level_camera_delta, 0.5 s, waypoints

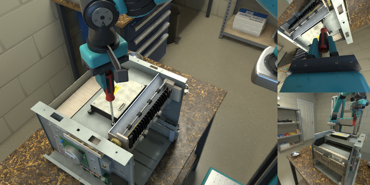R -76 442 457, 0 100 0, -81 0 -58, 27. Camera 941, 0 73 68, 100 0 0

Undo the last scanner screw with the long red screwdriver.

R504499499500631500490
